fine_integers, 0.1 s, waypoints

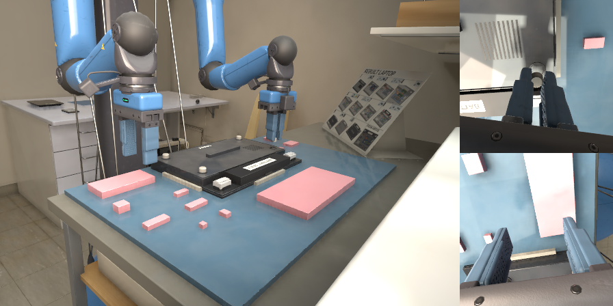R 363 -241 83, 0 0 -100, -100 -1 0, 60. L 432 144 76, 0 0 -100, 25 97 0, 14. Base. Camera 879 -573 277, -62 73 -30, 75 66 5
36253,-24071,8349,22349,-22066,-24,6010,43217,14382,7579,3889,31165,44,1382,0,0,0

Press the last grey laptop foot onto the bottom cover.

36234,-24068,8359,22357,-22092,-46,6010,43251,14465,7364,3890,31154,48,47,35,0,-1
